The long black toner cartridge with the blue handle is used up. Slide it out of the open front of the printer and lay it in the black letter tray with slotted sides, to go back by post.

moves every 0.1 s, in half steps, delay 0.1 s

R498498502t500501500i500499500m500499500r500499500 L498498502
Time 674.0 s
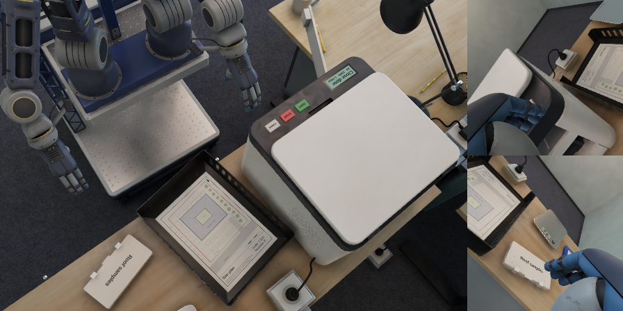C568 R414751339500600500555500417081t513490603i518589604m503590605r489590602e408660426 L515732386500600500445500583081t513510603i518411604m503411605r489410602e461660474

R506500501502502498500 L505494505
R518502501505506495500i500498501 L512488510
R541504504509514491500t500502501i500498501m500497500r500497500 L525476521
R559506506514522486500t500503501i500497501m500499500r500499500 L541464531
R572510510518526481500t500505501i500496501m500495500r500495500 L556454541
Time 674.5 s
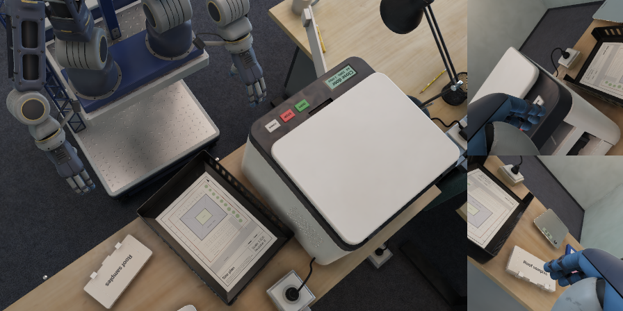C568 R421752340505600505549502413081t513491604i518587605m503588605r490587602e408660426 L519729389500600500445500583081t513510603i518411604m503411605r489410602e461660475

R577512513520528481500t500508502m500499500r500495500 L565446545
R577512517520528481500t500519502i500492502m500495501r500495500 L570440549
R575512520520528481500t500503500i500497500m500499500r500495500 L572440550
R574514524519530479500t500510501i500495501m500496500r500497500 L568444549
R572514526518530481500t500495498i500500498m500496499r500495500 L559450544
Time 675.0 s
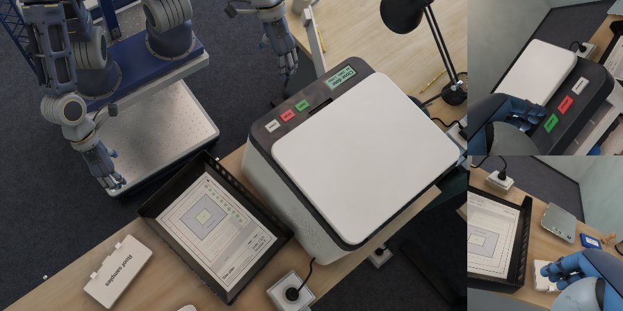C568 R442755344525595519526512404065t513504606i518579607m503583606r490581602e410660424 L537714401500600500445500583081t513510603i518411604m503411605r489410602e463660476

R571514530518530481500t500498499m500496500r500495500 L545462534
R569512533520530481500i500500499m500495500r500495500 L529474522
R567514533520530481500t500501499i500497499m500495500r500496500 L514486512
R567514533518532481500t500503500i500495500m500495500r500496500 L505494505
R566514537518532483500t500503500i500495500m500495500r500496500
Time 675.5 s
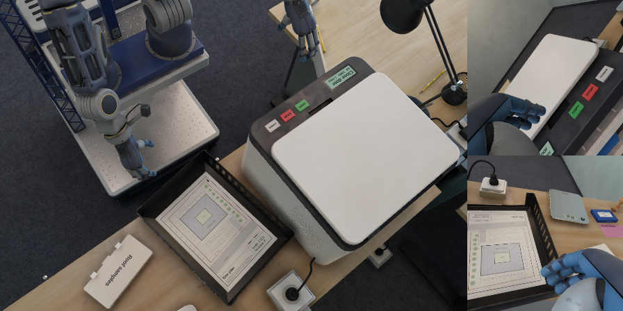C568 R462759352547585524502526404061t513503605i518577605m503577605r490574602e412660422 L547707407500600500445500583081t513510603i518411604m503411605r489410602e466660473

R564514539518530483500t500504500i500494500m500495500r500496500 L498498502
R564514539518530483500t500504500i500494500m500495500r500496500
R564514539518532481500i500495500m500495500r500496500
R562514540518532481500t500504500i500495500m500495500r500496500
R560516540518532483500t500504500i500495500m500495500r500496500
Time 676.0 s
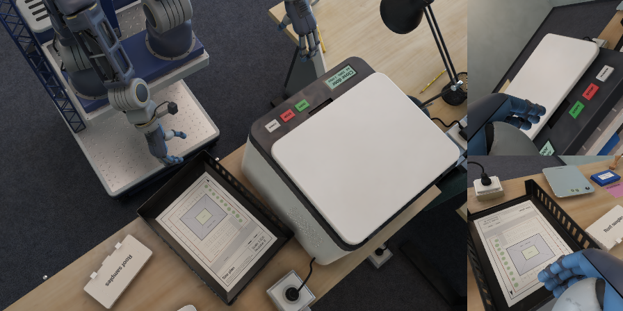C568 R480763361566572521481543412049t513508605i518569605m504569605r490568602e416660419 L547707407500600500445500583081t513510603i518411604m503411605r489410602e466660473

R558514540516532484500t500504500i500495500m500495500r500496500e531504492
R558514542516532484500t500504500i500496500m500495500r500496500e536506497
R558512542516532484500t500504500i500496500m500496500r500496500e538506495
R558512540516534484500t500504500i500496500m500496500r500496500
R556514541516534484500t500504500i500496500m500496500r500496500
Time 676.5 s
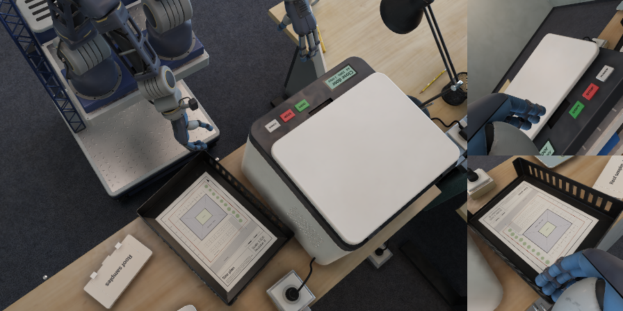C568 R496767371580559509464559428036t513514605i517562605m504562605r490562602e424662416 L547707407500600500445500583081t513510603i518411604m503411605r489410602e466660473

R555514543514532484500t500506500i500496500m500496500r500496500
R554514541514532484500i500495500m500495500r500495500
R554514541514534484500t500505500i500495500m500495500r500495500
R552514539514534484500t500505500
R552512539514534482500t500505499m500499500
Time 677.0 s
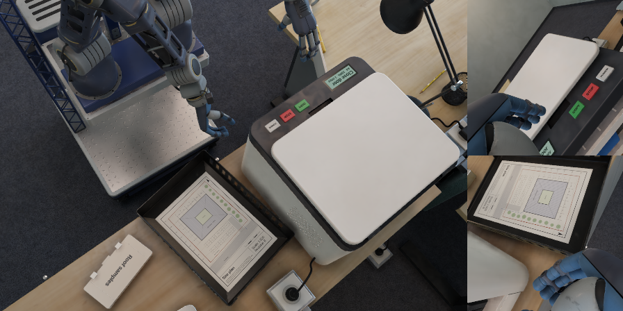C568 R512771381588546489455574449023t513520605i517555605m504555605r490556602e435665413 L547707407500600500445500583081t513510603i518411604m503411605r489410602e466660473

R550512537514534482500t501518495i500491497m500495498
R550512537512532484500t500507498i500496499m500498499
R549512535512532484500t501514495i500492497m500495498
R549512535512534482500t499492502i500505502m500502501
R547512536512534482500
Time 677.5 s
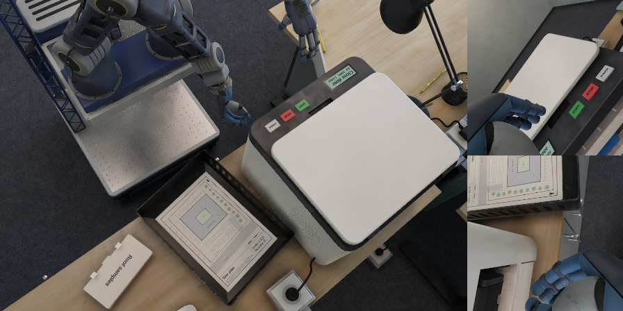C568 R526774390587535467455585473002t514535601i517547603m504551604r490554602e448671411 L547707407500600500445500583081t513510603i518411604m503411605r489410602e466660473

R547512534512534482500
R547510532510534482500
R545510530510532482500
R544512528510532482500
R544512528509534480500
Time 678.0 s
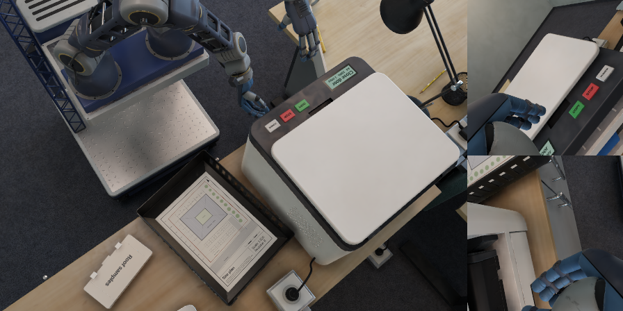C568 R538778397578526443465593495017t512525604i517554605m504554605r490554602e462679412 L547707407500600500445500583081t513510603i518411604m503411605r489410602e466660473

R544510528509534480500
R544508526507534481500
R542510522508532483500
R541510520508532483500
R533506518506526485500
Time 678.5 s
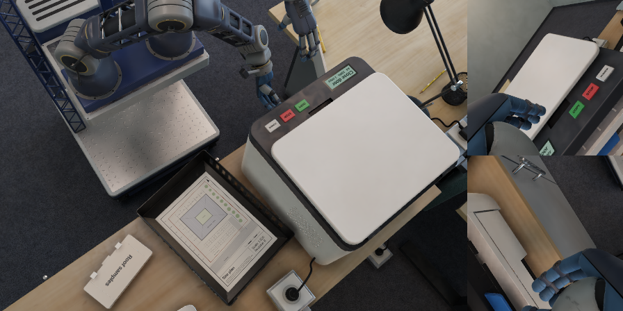C568 R550781403561520423482598511017t512524604i517554605m504554605r490554602e474689416 L547707407500600500445500583081t513510603i518411604m503411605r489410602e466660473

R522504515504518487500
R511500507501510494500
R503500504500504498500
hold
hold
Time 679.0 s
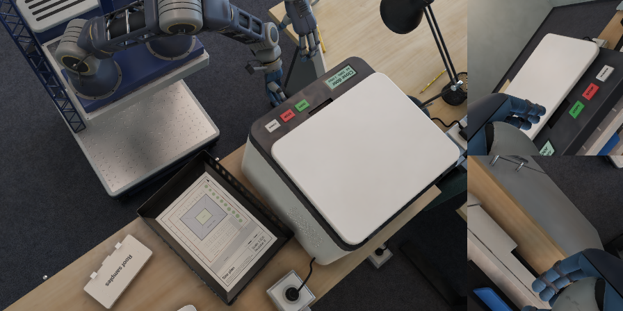C568 R554782405552517417491598515017t512524604i517554605m504554605r490554602e479694418 L547707407500600500445500583081t513510603i518411604m503411605r489410602e466660473

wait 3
R498496500 L496496503
hold
hold
R498498500
R503496493
R508496485
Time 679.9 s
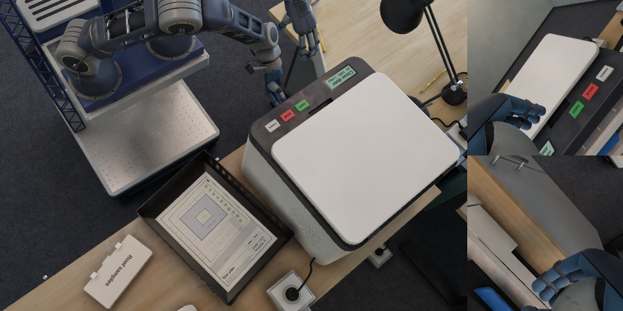C568 R554782405552517417490598515017t512524604i517554605m504554605r490554602e479694418 L547707407500600500445500583081t513510603i518411604m503411605r489410602e466660473

R514498474
R518498469
R520498469
R518498473i500499500r500498500 L496498501
R515498480t501508498i500494498m500498499
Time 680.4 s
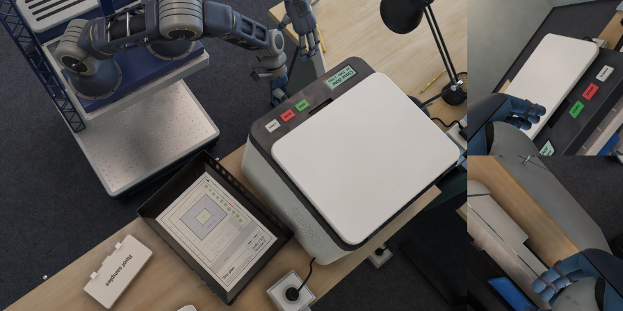C568 R558781398552518417490598515017t512524604i517554605m504554605r490554602e480696415 L547707407500600500445500583081t513510603i518411604m503411605r489410602e466660473

R510498484t500504500i500495500m500496500r500495500
R505500491i500495500r500495500
Rt500501501m500496501r500495500
Rt500502501i500495500m500496500r500495500
Rt500503500i500495500m500495500r500495500
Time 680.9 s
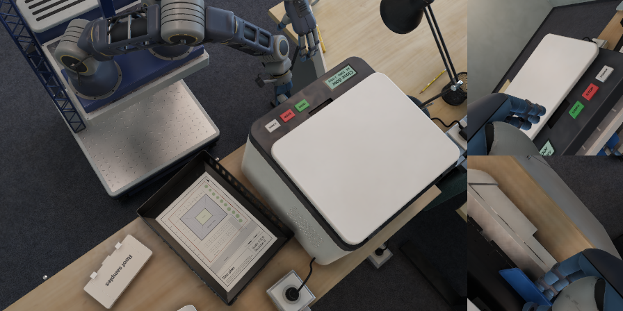C568 R561782394552518417490598515008t513529604i518548605m504550605r490549602e481697414 L546707407500600500445500583081t513510603i518411604m503411605r489410602e466660474

Rt500504500i500500499m500495500r500500499
Rt500505500i500501499m500495500r500501499
R498498502m500500499
R491496511t501506498i500495499m500496498r500499500
R483496521t502520490i499486495m500491495r500497499
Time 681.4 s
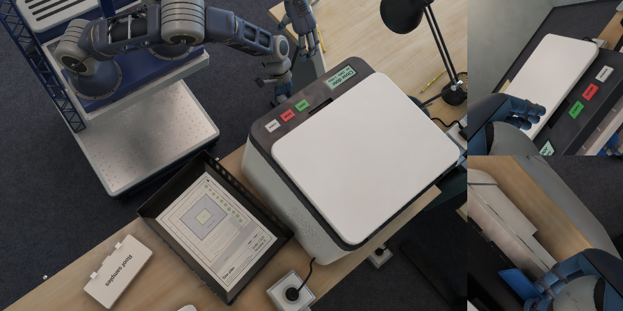C568 R561782394552517417490598515002t513533605i518548605m503546606r490548602e481697414 L546707407500600500445500583081t513510603i518411604m503411605r489410602e466660474

R474492532t505532480i498478490m501486493r501495498
R471486538500500502500t505534477i498477488m501485492r501494497
R470476543499500504500
R468466543497500507500t505533478i498477487r500495498
R466462545495498509500
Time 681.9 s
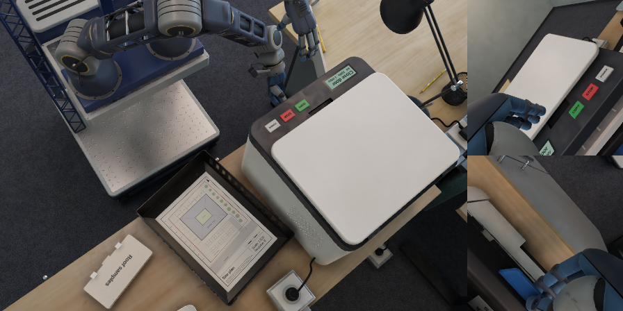C568 R555780402552518417489598514000t513536603i518546605m504546606r490547601e478693417 L546707407500600500445500583081t513510603i518411604m503411605r489410602e466660474

R462460546495498509500m500485492r500497499
R459464552495498507500
R457470555497498505500
R466478545496500503500
R476484530
